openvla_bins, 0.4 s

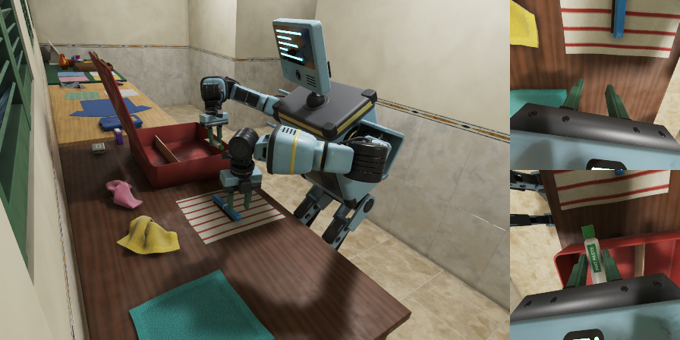R -168 -119 1284, 2 94 35, -80 23 -56, 28. L -50 107 899, -10 84 53, 93 -11 35, 40. Base. Camera 654, 6 -89 -45

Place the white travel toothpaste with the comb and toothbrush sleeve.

147 153 90 128 131 129 60 128 128 128 128 128 128 93 128 128 128
